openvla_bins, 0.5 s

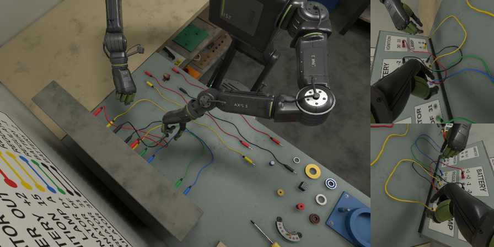R -250 -98 914, -39 59 71, 59 75 -30, 10, tips 15 29 124, 15 64 125, 6 44 74, -10 40 66, -21 39 59. L -52 46 850, -19 84 51, 93 32 -18, 10, tips 15 -29 124, 15 -64 126, 6 -43 74, -10 -41 66, -21 -39 59. Base. Camera 922, -5 -37 -93

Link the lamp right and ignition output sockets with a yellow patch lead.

147 98 140 165 159 184 27 128 128 128 128 128 128 128 128 128 128 128 128 128 128 128 198 146 121 117 106 72 26 128 128 128 128 128 128 128 128 128 128 128 128 128 128 128 128 128 128
